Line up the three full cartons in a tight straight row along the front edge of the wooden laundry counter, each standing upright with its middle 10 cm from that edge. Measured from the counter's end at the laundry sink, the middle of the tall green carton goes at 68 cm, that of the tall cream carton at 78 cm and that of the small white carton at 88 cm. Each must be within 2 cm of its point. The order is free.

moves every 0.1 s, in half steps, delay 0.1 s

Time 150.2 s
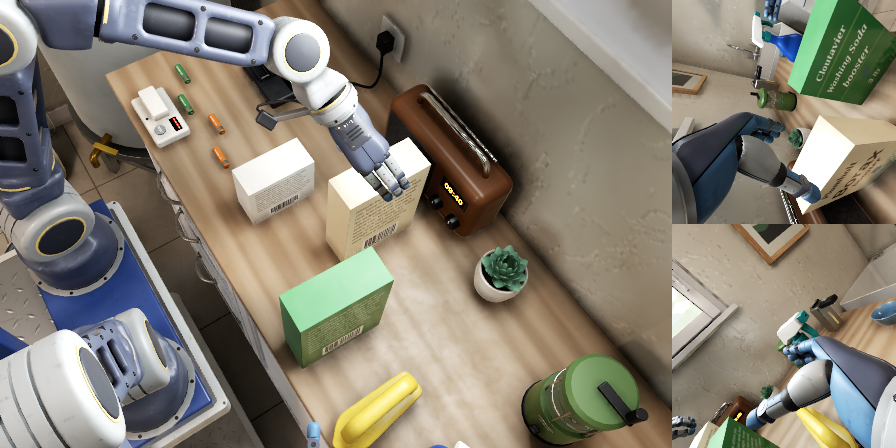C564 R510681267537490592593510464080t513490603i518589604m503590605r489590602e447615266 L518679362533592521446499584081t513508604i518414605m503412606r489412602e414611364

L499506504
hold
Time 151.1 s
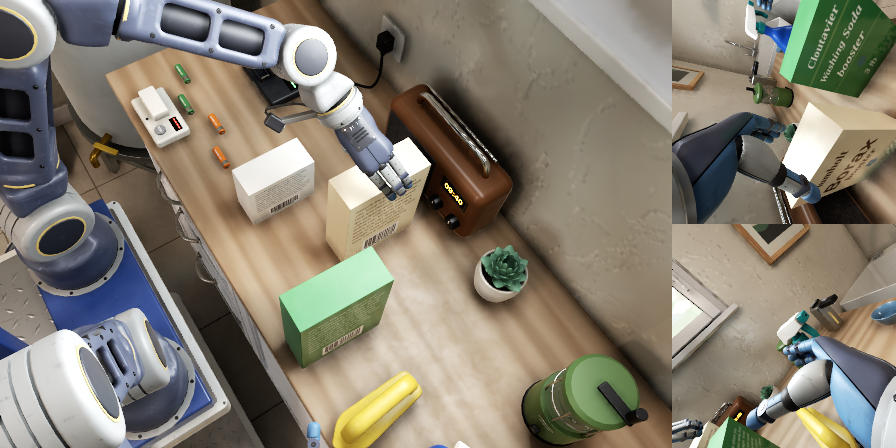C564 R510681267537490592593510464080t513490603i518589604m503590605r489590602e447615266 L520685365533592522446499584081t513508604i518414605m503412606r489412602e417612367

L512540509
L507528506
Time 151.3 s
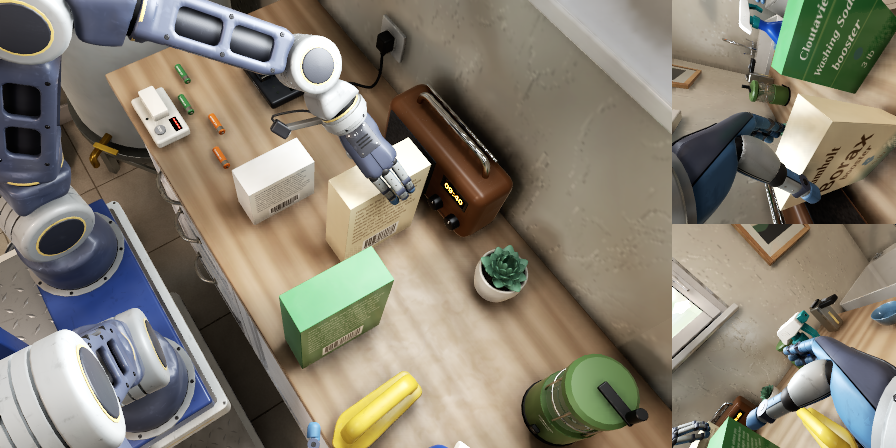C564 R510681267537490592593510464080t513490603i518589604m503590605r489590602e447615266 L522690366533592522446499584081t513508604i518414605m503412606r489412602e420614370

L501514502
hold
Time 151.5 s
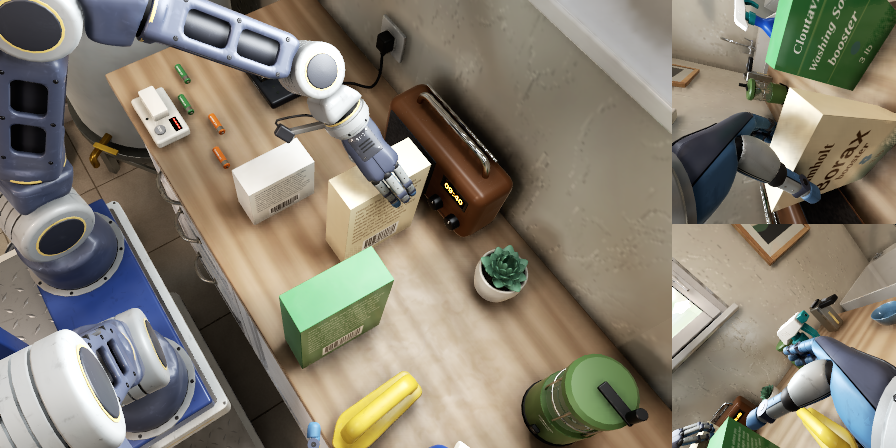C564 R510681267537490592593510464080t513490603i518589604m503590605r489590602e447615266 L523693366533592522446499584081t513508604i518414605m503412606r489412602e422615372

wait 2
Lt500494500i500504500m500504499r500504500
Li500504500
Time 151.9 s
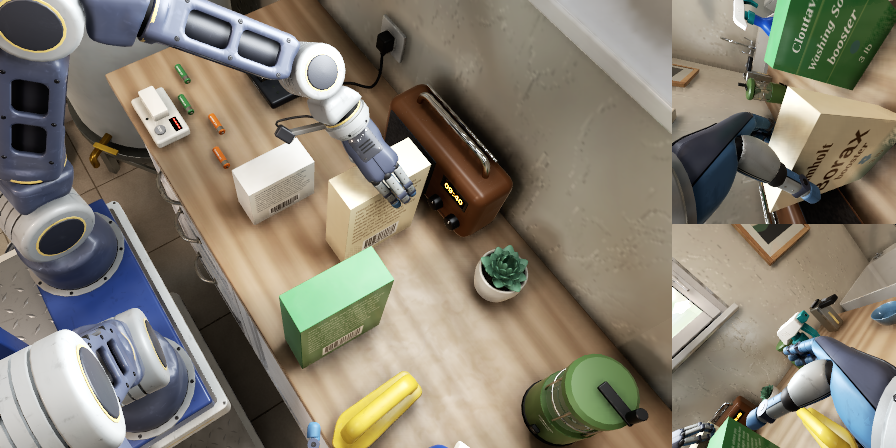C564 R510681267537490592593510464080t513490603i518589604m503590605r489590602e447615266 L523693366533592522446499584081t513508604i518414605m503412606r489412602e423615372

Lt500494500i500502500m500504500r500504500
Lt500495500i500495498m500505500r500504500
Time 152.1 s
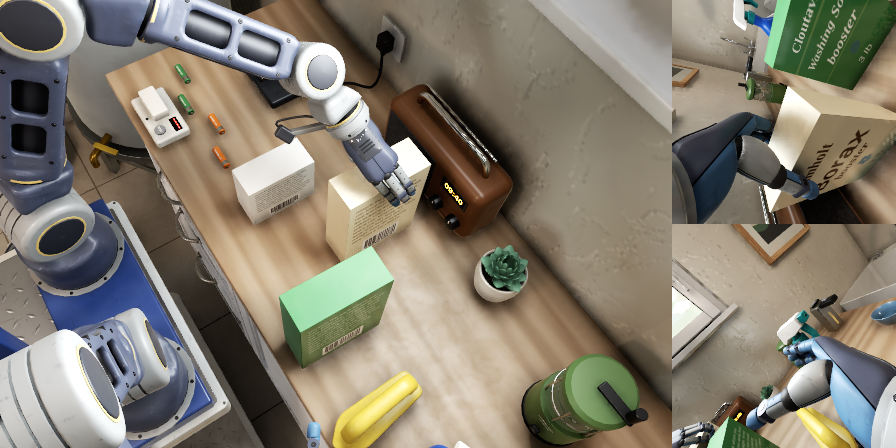C564 R510681267537490592593510464080t513490603i518589604m503590605r489590602e447615266 L523693366533592522446499584074t513504604i518418606m503415605r489415602e423615372

Lt500494500m500505500r500504500
Lt500494500m500505500r500504500
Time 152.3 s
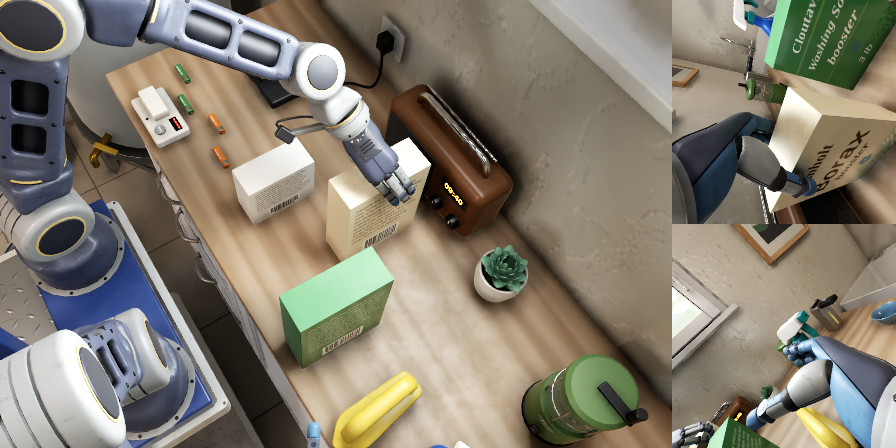C564 R510681267537490592593510464080t513490603i518589604m503590605r489590602e447615266 L523693366533592522446499584070t513501604i518419607m503417605r490417602e423615372

Lt500494500m500505500r500504500
Lt500494500m500505500r500505500
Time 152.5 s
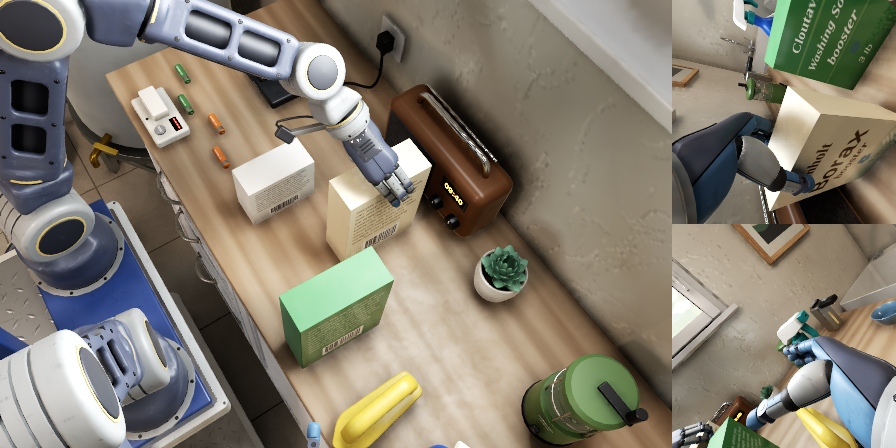C564 R510681267537490592593510464080t513490603i518589604m503590605r489590602e447615266 L523693366533592522446499584066t513497604i518416606m503421605r490420602e423615372

Lt500494500m500505500r500505500
Lt500500501m500502500r500505500
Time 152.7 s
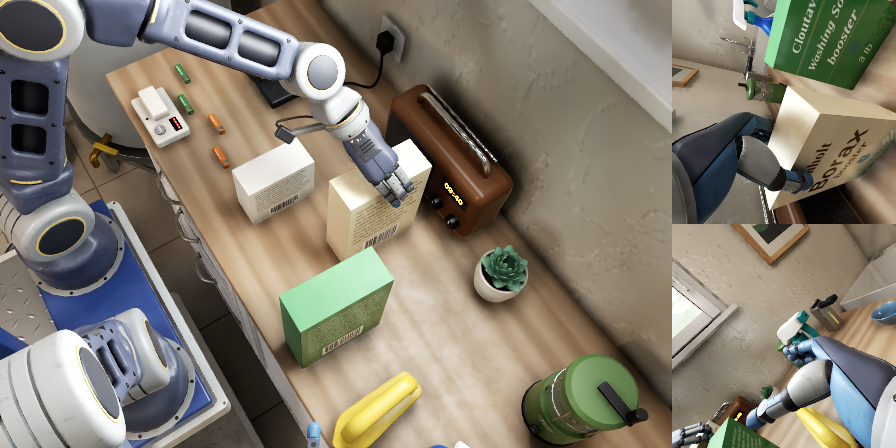C564 R510681267537490592593510464080t513490603i518589604m503590605r489590602e447615266 L523693366533592522446499584063t513495604i518415606m503424605r490423602e423615372

Lt501486500i500505502m500504500r500501500
Lt502471496i499514503m500508500r500501500
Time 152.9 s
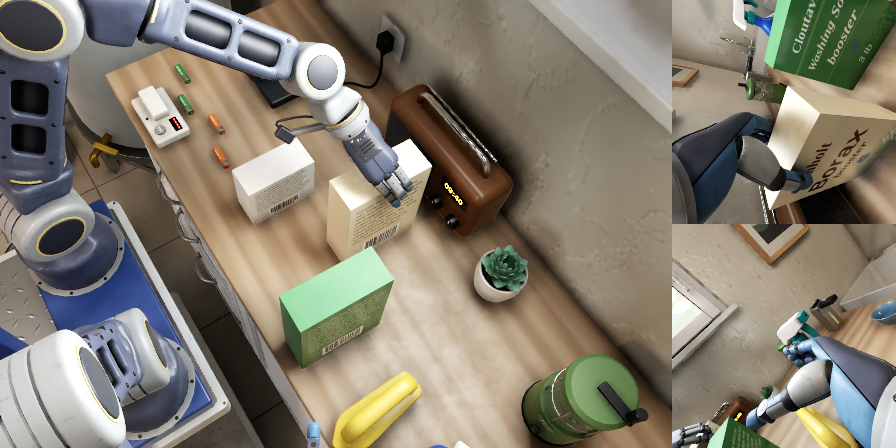C564 R510681267537490592593510464080t513490603i518589604m503590605r489590602e447615266 L523693366533592522446499584063t513495604i518415606m503424605r490425602e423615372

Lt503461490i499520503m500511499r500502500
Lm500513498r500506500
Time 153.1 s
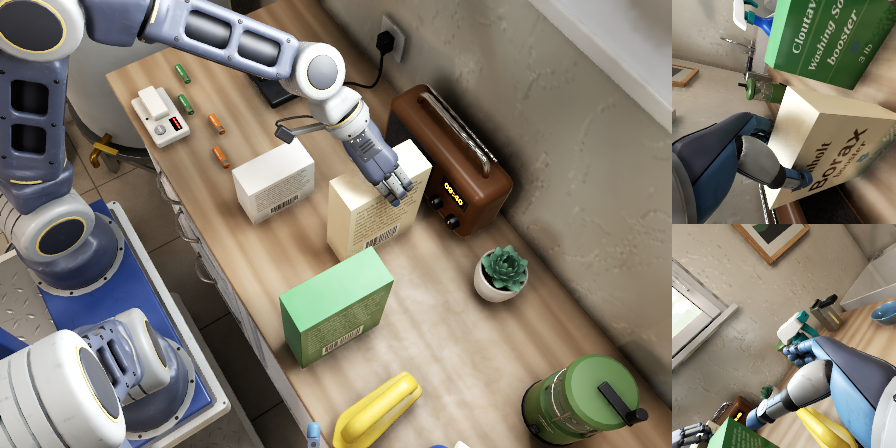C564 R510681267537490592593510464080t513490603i518589604m503590605r489590602e447615266 L523693366533592522446499584059t513492605i518418606m503424605r489424602e423615372

hold
Lr500505500
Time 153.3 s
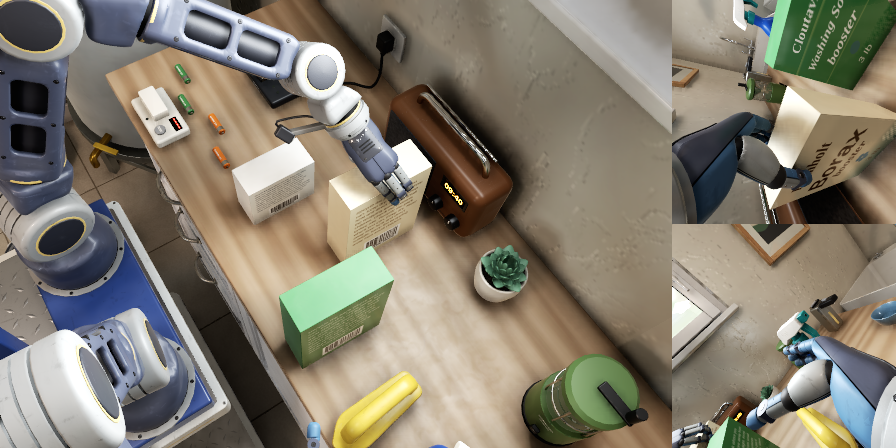C564 R510681267537490592593510464080t513490603i518589604m503590605r489590602e447615266 L523693366532592522446499584057t513492605i517419607m503425605r489425602e423615372

Li500515502m501511499r500502500
hold
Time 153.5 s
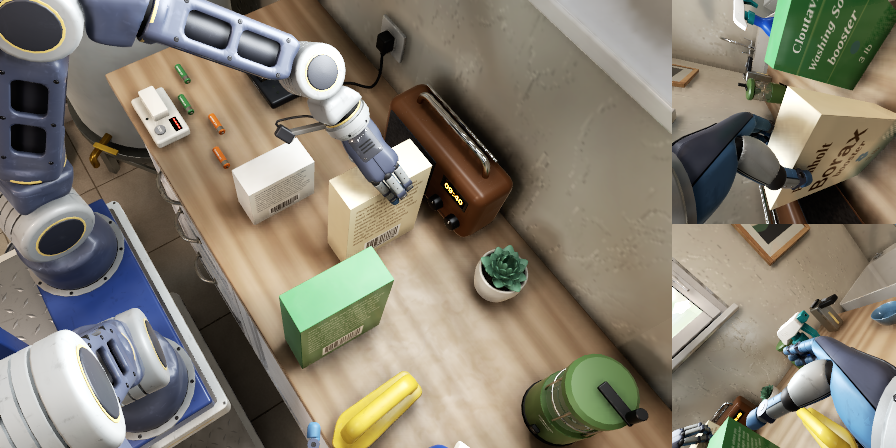C564 R510681267537490592593510464080t513490603i518589604m503590605r489590602e447615266 L523693366532592522446499584057t513493605i517420607m503426605r489425602e423615372

hold
L498488499
L498478499
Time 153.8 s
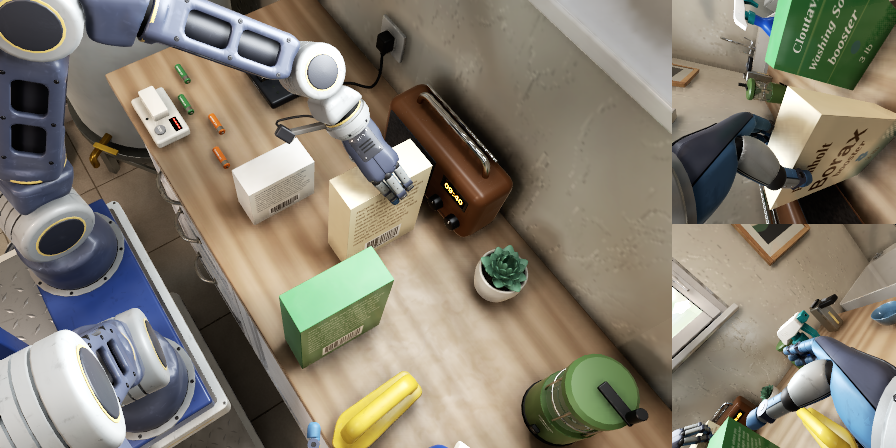C564 R510681267537490592593510464080t513490603i518589604m503590605r489590602e447615266 L523693366533592522446499584057t513492605i517420607m503425605r489425602e423615372

L498462499
L499450498
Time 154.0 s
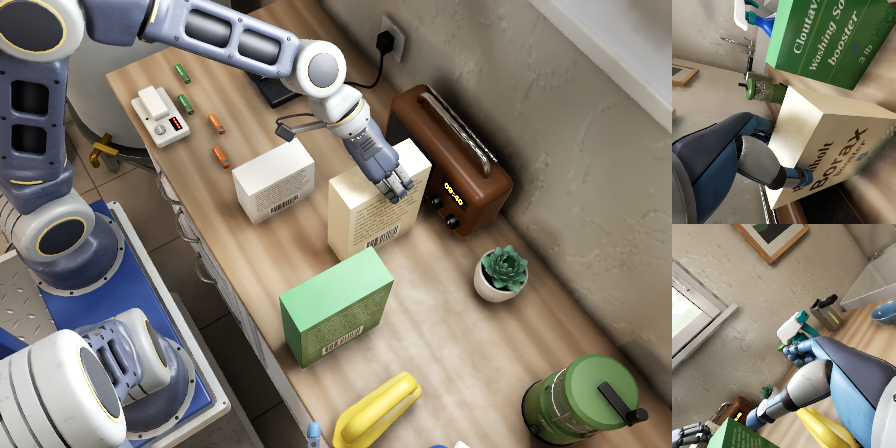C564 R510681268537490592593510464080t513490603i518589604m503590605r489590602e447615266 L523692367532592522446499584057t514493605i518420607m504426605r489425602e422615372

L497446497t500462489
L497458497
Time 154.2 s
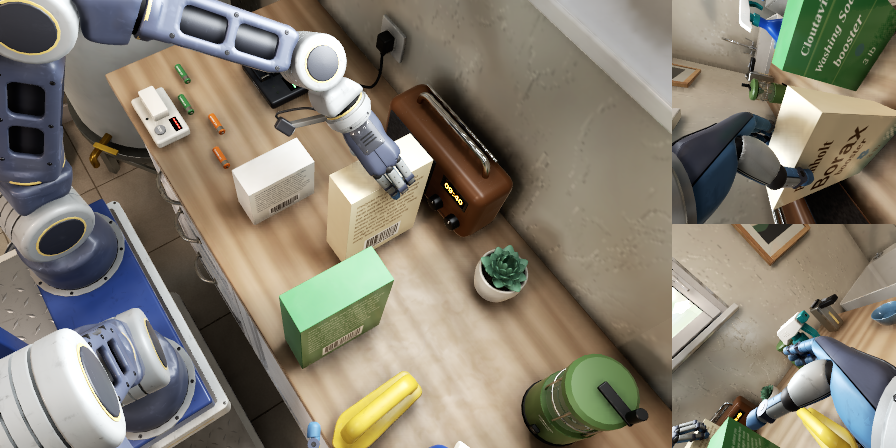C564 R510681268537490592593510464080t513490603i518589604m503590605r489590602e447615266 L523688367532592522446499584057t515493605i518420607m504426605r489425602e421614371

L496474499
hold
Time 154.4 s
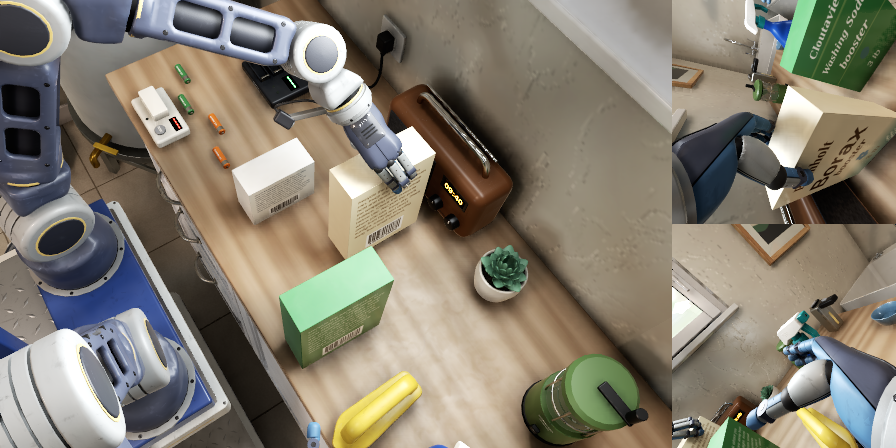C564 R510681267537490592593510464080t513490603i518589604m503590605r489590602e447615266 L523684366533592522446499584057t515493605i518420607m504426605r489425602e420613369

Lt499462489i500514501m499511498r501503500
hold
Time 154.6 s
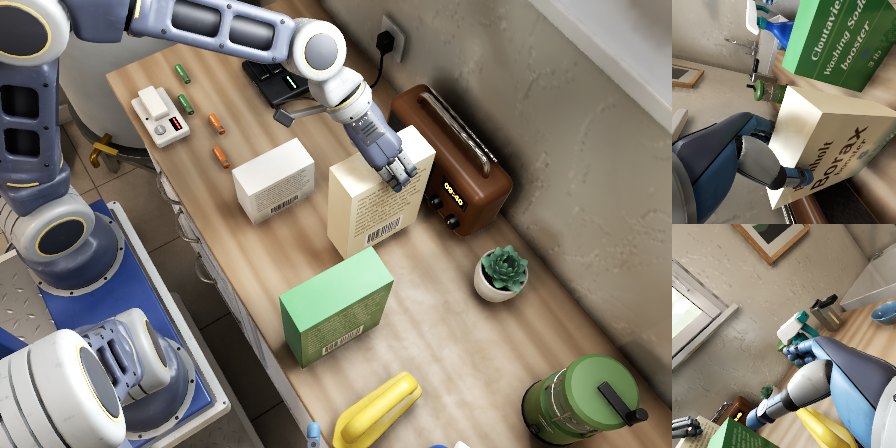C564 R510681267537490592593510464080t513490603i518589604m503590605r489590602e447615266 L523684367532592522446499584057t515493605i518420607m504426605r489425602e420613369

L497490497
L493490494t500462490r500501500
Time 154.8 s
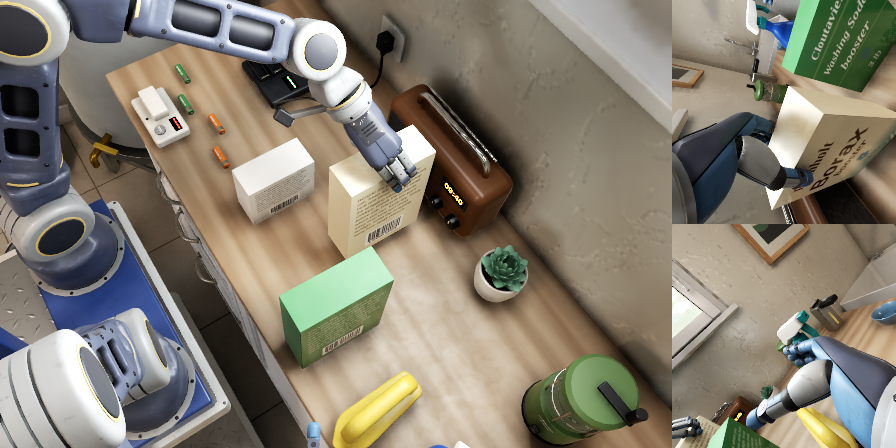C564 R510681267537490592593510464080t513490603i518589604m503590605r489590602e447615266 L523684367533592522446499584058t514493605i518420607m503426605r490425602e420613369

L488490491
L479492484
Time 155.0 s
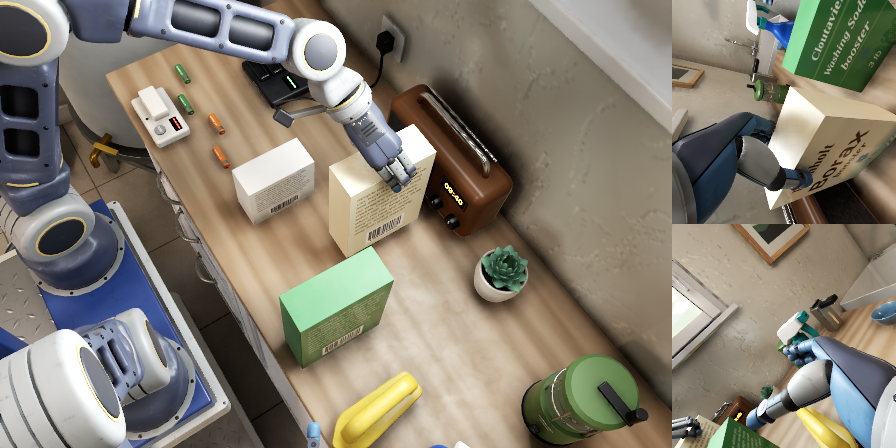C564 R510681267537490592593510464080t513490603i518589604m503590605r489590602e447615266 L523684366533592522446499584058t513493605i519421607m503426605r490425602e419613369

L469492477
L459490468
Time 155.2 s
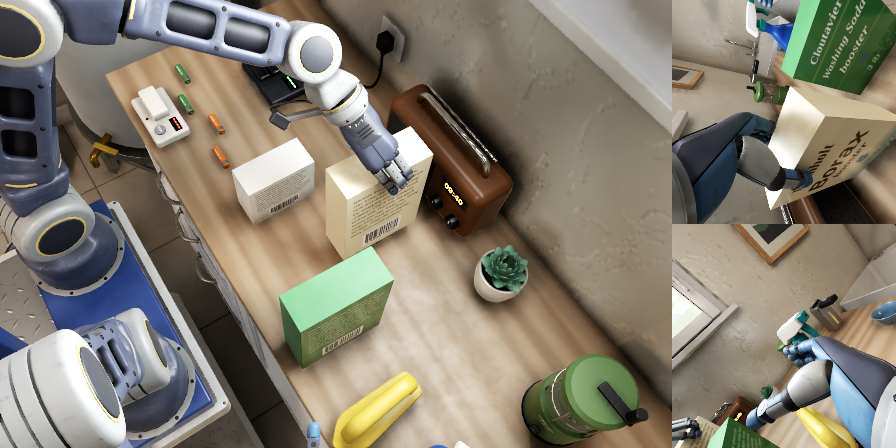C564 R510681267537490592593510464080t513490603i518589604m503590605r489590602e447615266 L521684365533592522446499584058t513494605i519421607m503426605r490425602e418613368

L450490462
L440492453
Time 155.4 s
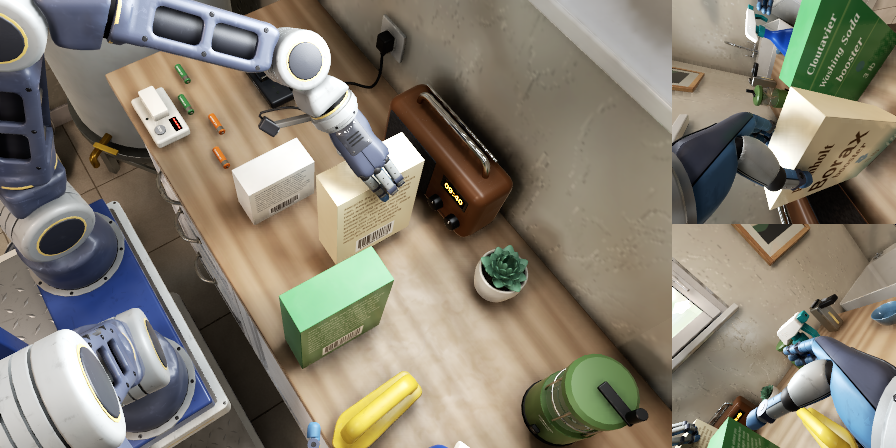C564 R510681267537490592593510464080t513490603i518589604m503590605r489590602e447615266 L517684362533592522446499584058t513493605i519421607m503426605r490425602e414611365

L433494447499500502500
L431498447
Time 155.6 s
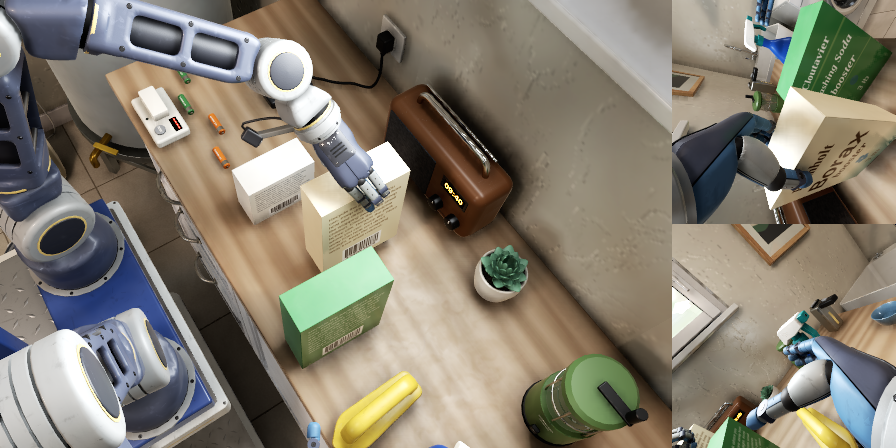C564 R510681267537490592593510464080t513490603i518589604m503590605r489590602e447615266 L511684357533592522446499584058t513493605i519421607m503426605r490425602e409610360

L435504448i498512501m500510499r500502500
L443508456
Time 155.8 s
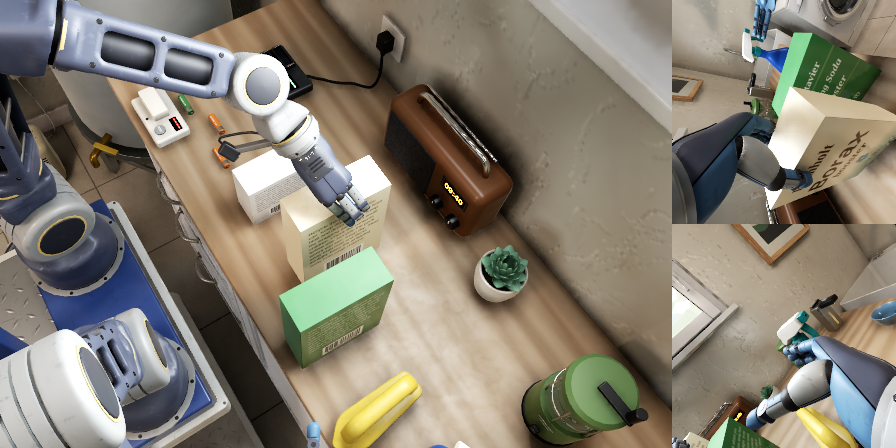C564 R510681267537490592593510464080t513490603i518589604m503590605r489590602e447615266 L504684351532592522446499584058t513493605i519421607m503426605r490425602e403609353

L453512465
L464514472
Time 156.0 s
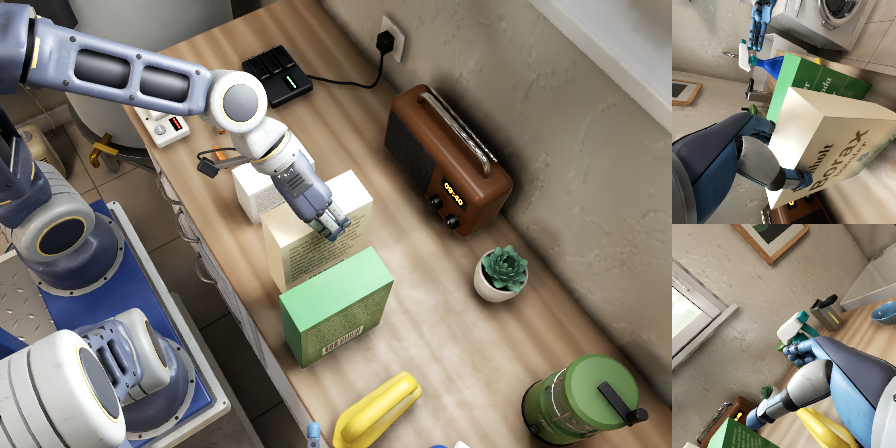C564 R510681267537490592593510464080t513490603i518589604m503590605r489590602e447615266 L498686346532592522446499584058t513493605i518421607m503426605r490425602e398608348

L473516478
L481514487
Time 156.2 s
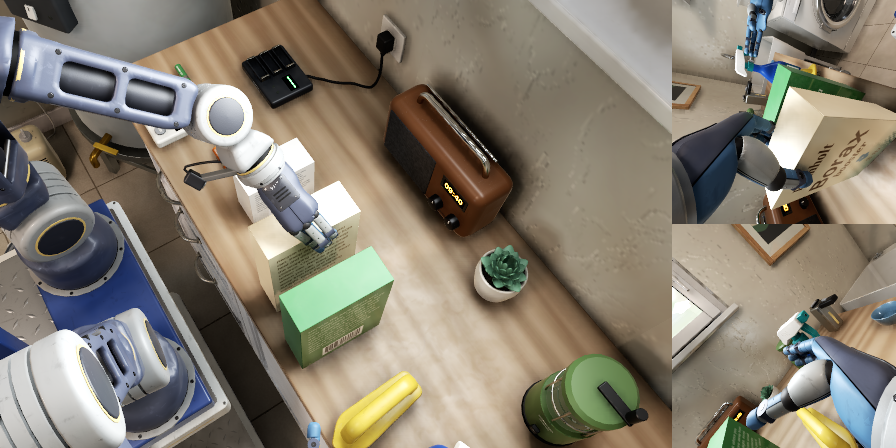C564 R510681267537490592593510464080t513490603i518589604m503590605r489590602e447615266 L494688343532592522446499584058t513493605i518421607m503426605r490425602e395608346

L487512493502500501500
L494508498
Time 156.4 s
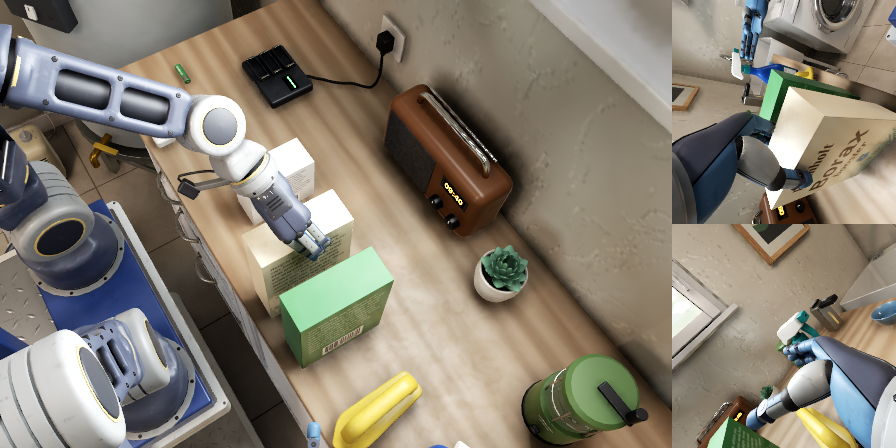C564 R510681267537490592593510464080t513490603i518589604m503590605r489590602e447615266 L492691341532592522446499584058t513493605i518421607m503426605r490425602e394608345

L496502499500500500500
hold
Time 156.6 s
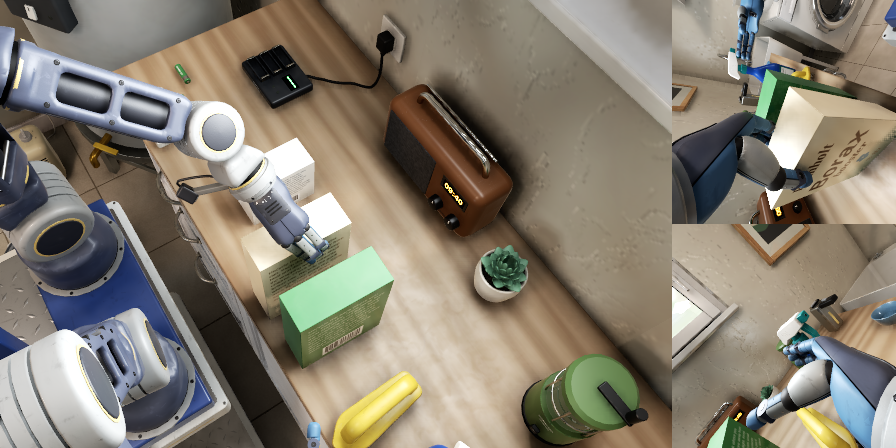C564 R510681267537490592593510464080t513490603i518589604m503590605r489590602e447615266 L492693341532592523446498584058t513493605i518421607m503426605r490425602e395608346

hold
L498502499t501470494i500509501m500507499r500501500
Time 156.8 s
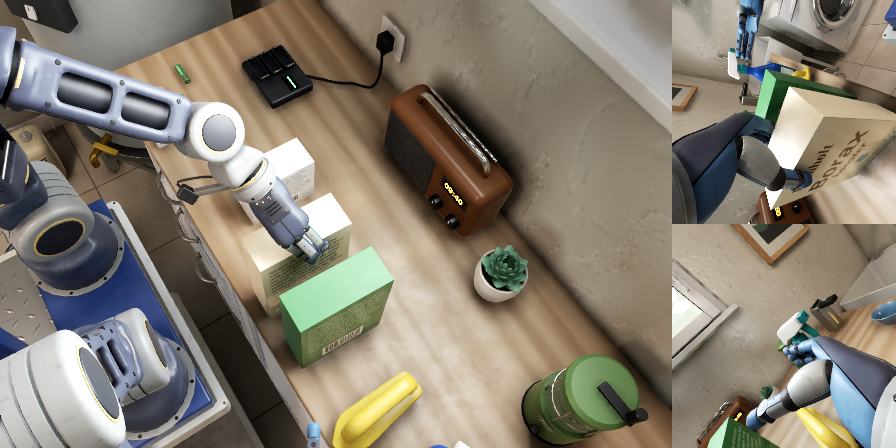C564 R510681267537490592593510464080t513490603i518589604m503590605r489590602e447615266 L492693341532592523446498584058t512493605i517421607m503426605r490425602e395608346

L498500499t500490500i500503501m500503500
Lt500501500i500499500m500499500r500499500
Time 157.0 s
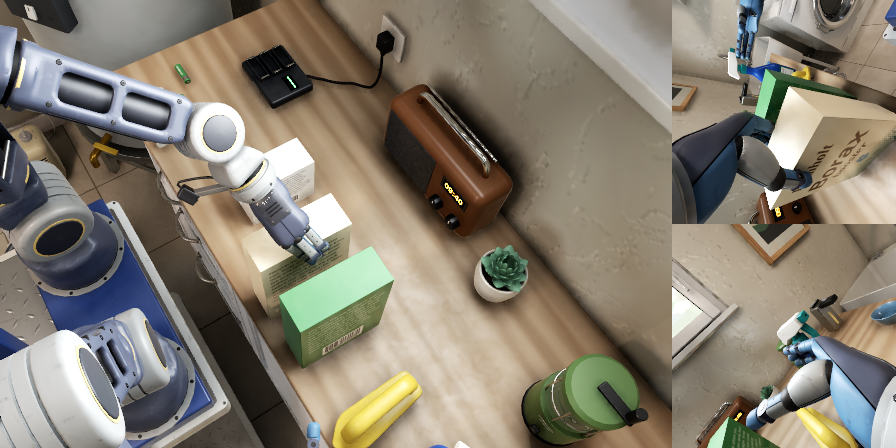C564 R510681267537490592593510464080t513490603i518589604m503590605r489590602e447615266 L492693341532592523446498584058t512494605i518420607m503426605r490425602e395608346

Lt500503500i500498500m500497500r500497500
Lt500504500m500495500r500494500
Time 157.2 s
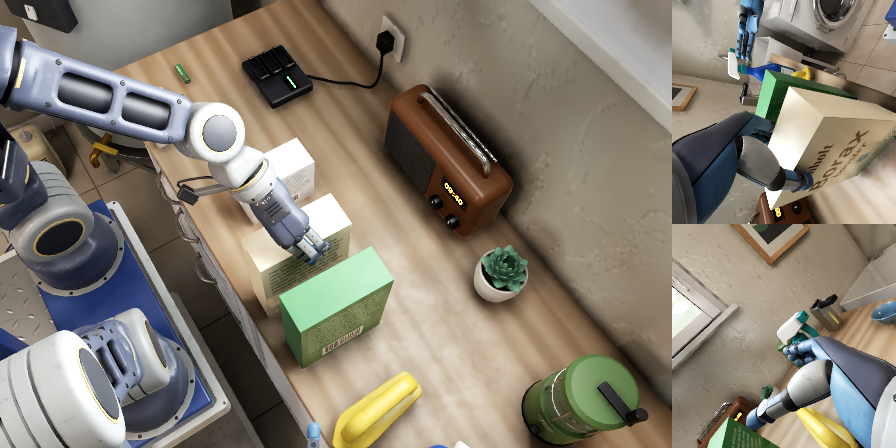C564 R510681267537490592593510464080t513490603i518589604m503590605r489590602e447615266 L492693341532592522446498584061t512496605i518419607m503425605r490425602e395608346

L498494501t501518498i500495499m500486500r500487500
L498476501t501514498i500493498m500489500r500490500
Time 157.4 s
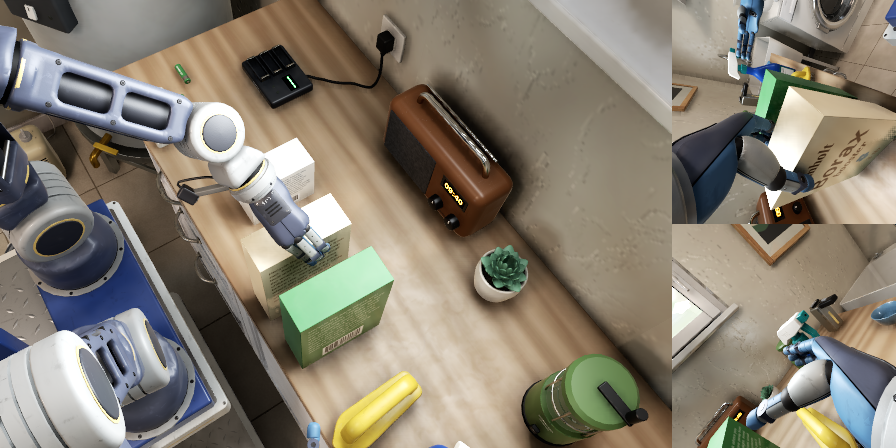C564 R510681267537490592593510464080t513490603i518589604m503590605r489590602e447615266 L492693341532592522446498584066t512499605i518419607m503422606r490421602e395608346

L497458503t500508498i500492497m500494499
L492450521t500499500i500494498
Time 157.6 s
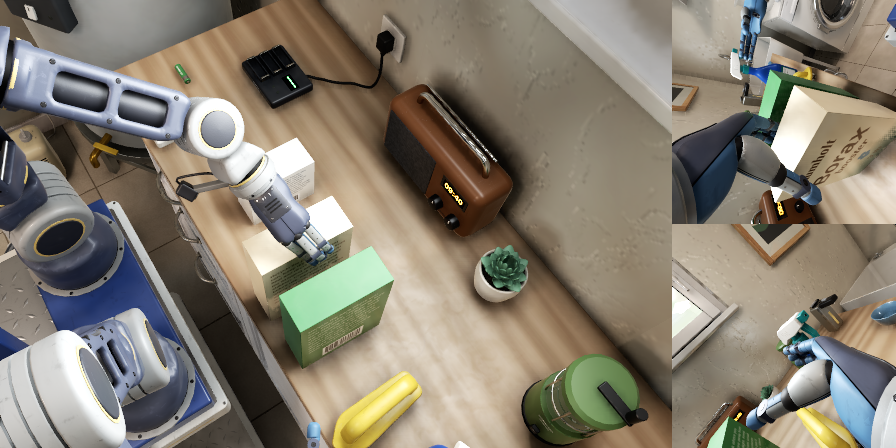C564 R510681267537490592593510464080t513490603i518589604m503590605r489590602e447615266 L492690341532592523446498584081t513511603i518413605m503413606r490413602e394608345

L487454542i500498499
L482464568497500503500t501499501
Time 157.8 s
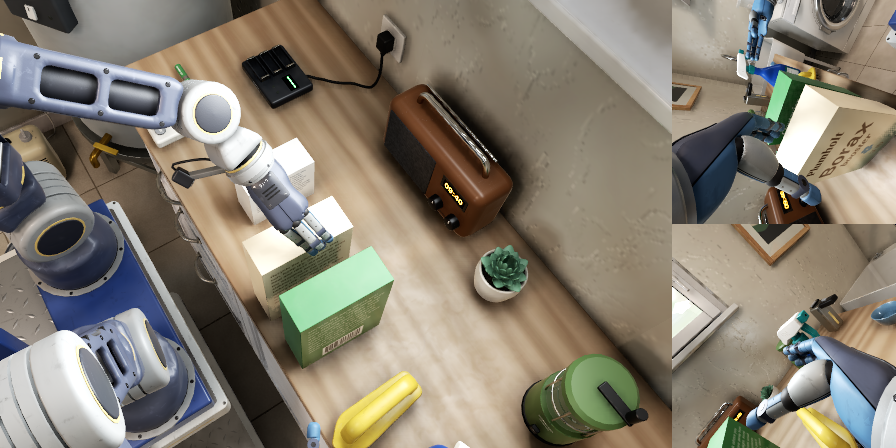C564 R510681267537490592593510464080t513490603i518589604m503590605r489590602e447615266 L491684345532592523446498584081t513509603i518411604m503413605r490412602e391609343

L476474591i500501500
L473488602497500505500t499500500
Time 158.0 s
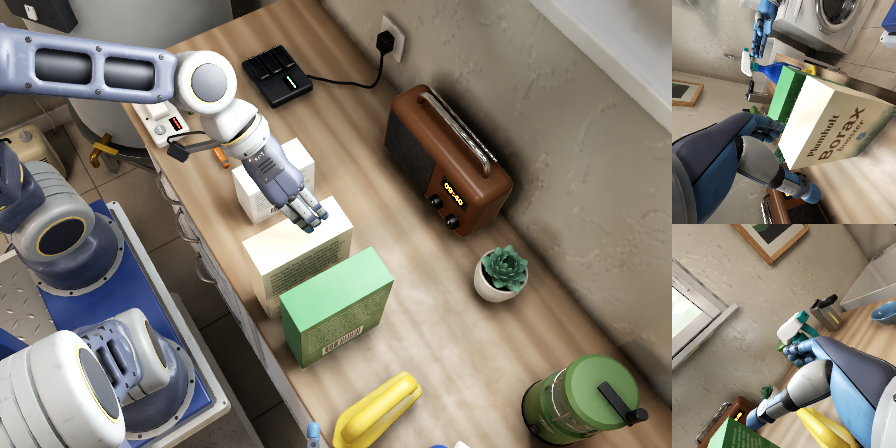C564 R510681267537490592593510464080t513490603i518589604m503590605r489590602e447615266 L489681353531593521446499584081t513509604i518411604m503413605r490412602e390609342

L469504601497500505500i500502501
L468532591497500505500i500502501
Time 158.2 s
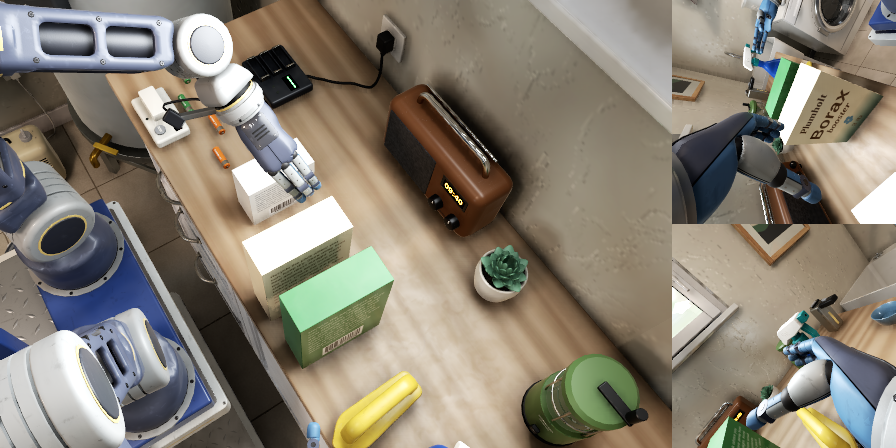C564 R510681267537490592593510464080t513490603i518589604m503590605r489590602e447615266 L486680364529594520446499584081t513509604i518411604m503413605r490412602e391609344

L467558578497500505500
L470578560497500505500
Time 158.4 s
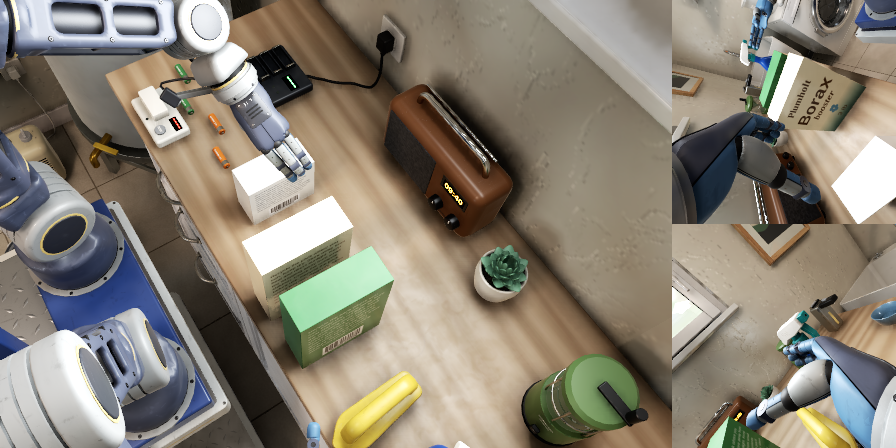C564 R510681267537490592593510464080t513490603i518589604m503590605r489590602e447615266 L483685374527594519446499584081t512509604i518412605m503413605r490412602e394608348

L471588540497500503500
L477578525
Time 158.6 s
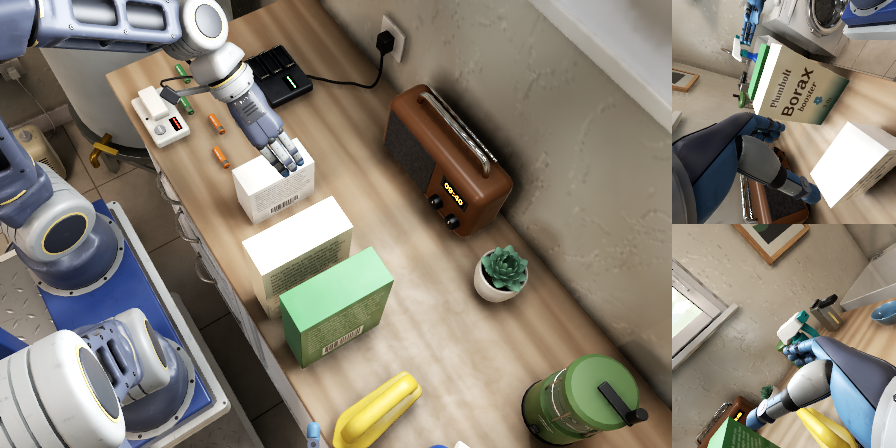C564 R510681267537490592593510464080t513490603i518589604m503590605r489590602e447615266 L480694380526595517446499584081t512509604i518413605m503413605r490412602e398608353

L484558514499500502500
L490530506
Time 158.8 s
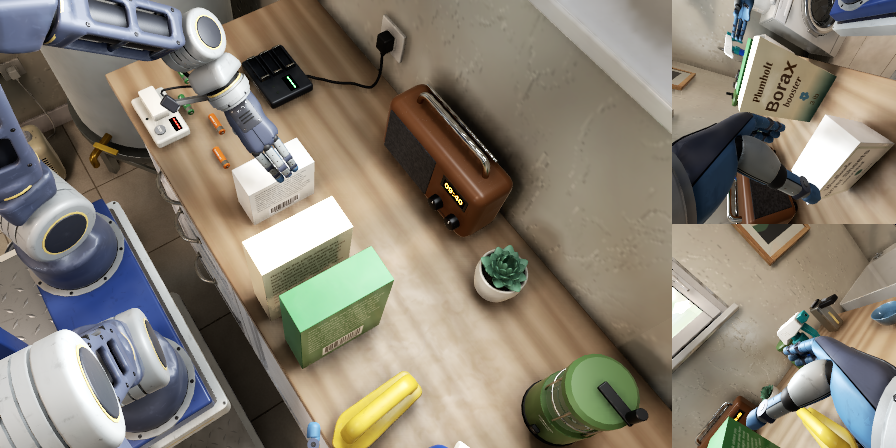C564 R510681267537490592593510464080t513490603i518589604m503590605r489590602e447615266 L477702382525595517446500584081t512509604i518413605m503413605r490412602e401609358

L496508501
hold
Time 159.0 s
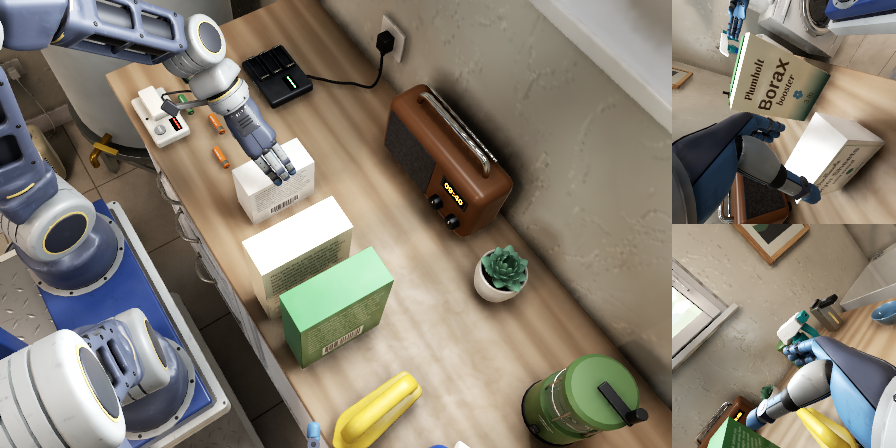C564 R510681268537490592593510464080t513490603i518589604m503590605r489590602e447615266 L477705382525596516446500584081t512509604i518413605m503413605r490412602e403609360

hold
L502512501
L505528503
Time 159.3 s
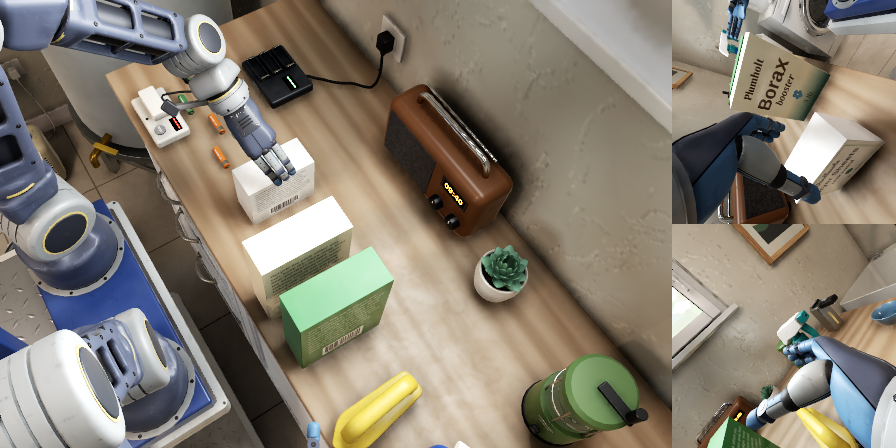C564 R510681268537490592593510464080t513490603i518589604m503590605r489590602e447615266 L477705383525596516446499584081t512509604i518413605m503413605r490412602e403609360

L509542506
L512550509
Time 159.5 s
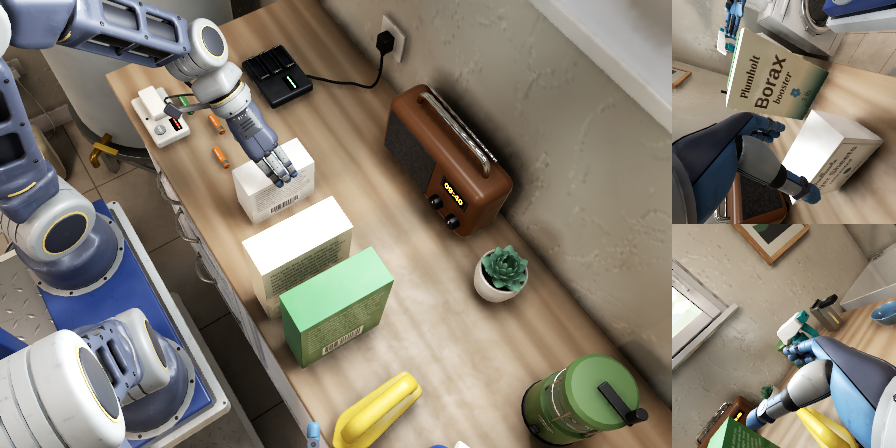C564 R510681267537490592593510464080t513490603i518589604m503590605r489590602e447615266 L478708383525596516446499584081t512509604i518413605m503413605r490412602e405609363

L511544507
L507530506
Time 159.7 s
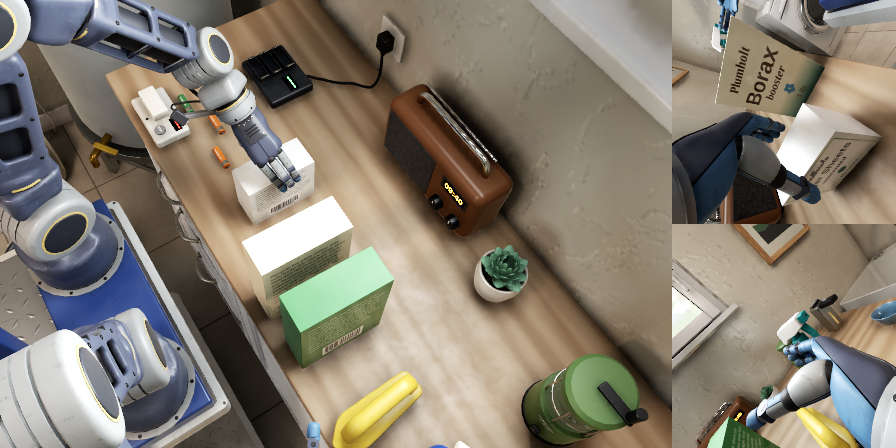C564 R510681267537490592593510464080t513490603i518589604m503590605r489590602e447615266 L479714384525596516446499584081t512509604i518413605m503413605r490412602e409611367

L501512502
L500502500
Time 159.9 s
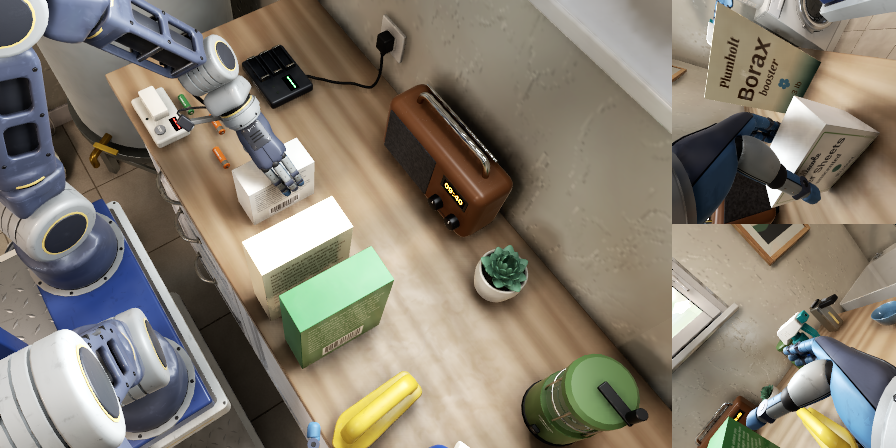C564 R510681268537490592593510464080t513490603i518589604m503590605r489590602e447615266 L480717385525596516446500584081t512509604i518413605m503413605r490412602e412612371

L498498499
hold
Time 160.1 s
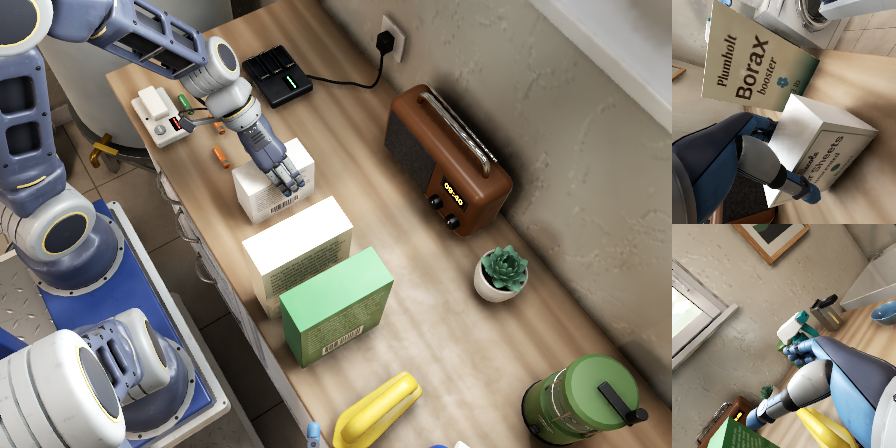C564 R510681267537490592593510464080t513490603i518589604m503590605r489590602e447615266 L480718385525596516446499584081t512509604i518413605m503413605r490412602e412612371

Lt500493501i500506501m500506501r500505500
Lt500492501
Li500505500m500505500r500505500
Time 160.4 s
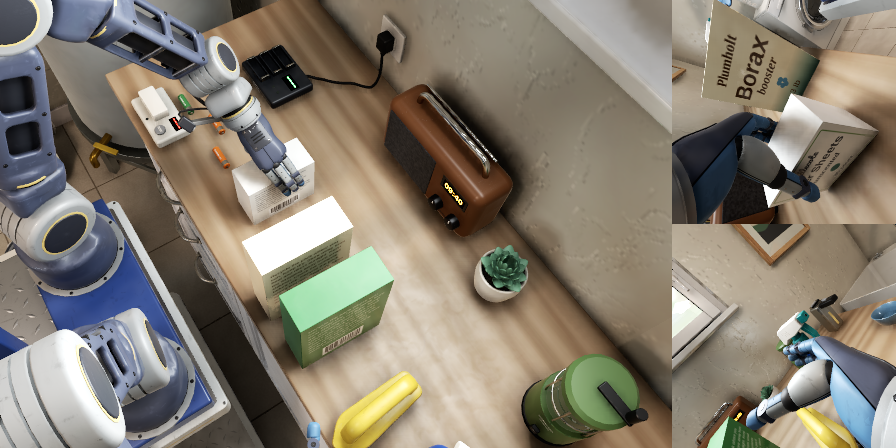C564 R510681267537490592593510464080t513490603i518589604m503590605r489590602e447615266 L480718385525596516446499584076t512505604i518417606m503416605r490415602e412612371

Lt500496500i500503500m500504500r500505500
Lt500497500i500503500m500504500r500505500
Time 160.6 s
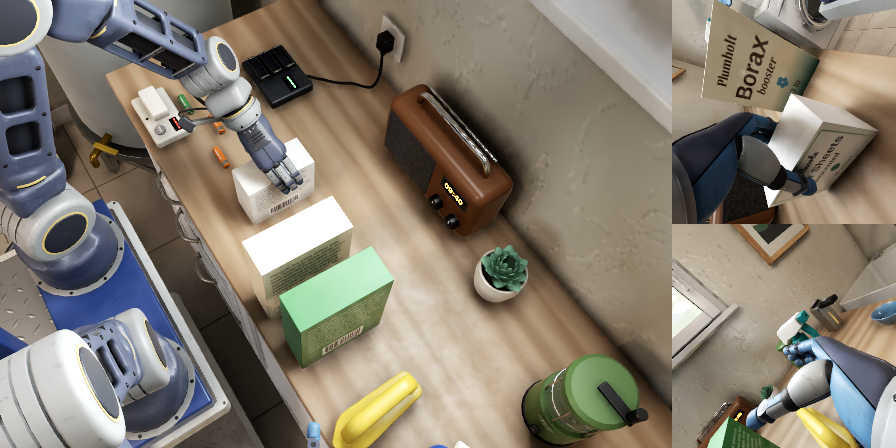C564 R510681267537490592593510464080t513490603i518589604m503590605r489590602e447615266 L480718385525596516446499584069t512501605i518420606m503419605r490418602e412612371

Lt500497500i500504500m500505500r500505500
Lt500496500m500505500r500505500
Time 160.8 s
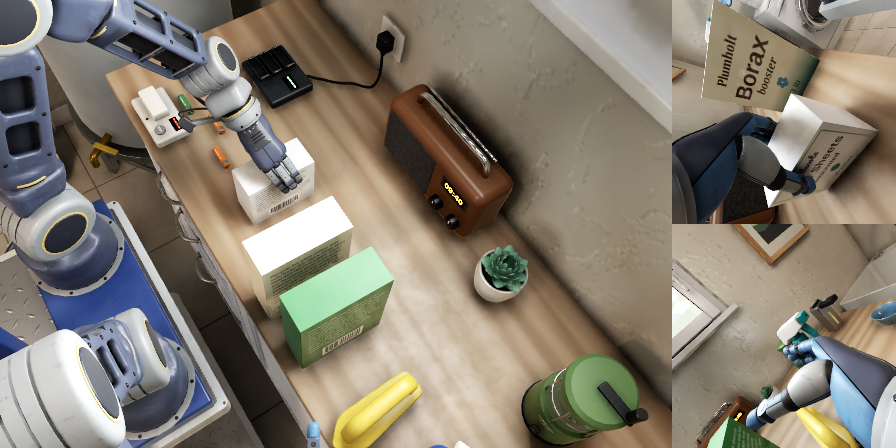C564 R510681267537490592593510464080t513490603i518589604m503590605r489590602e447615266 L480718385525596516446499584065t512499605i518421606m503422606r490421602e412612371

Lt500496500i500503500m500505500r500505500
Lt500496500i500503500m500505500r500505500
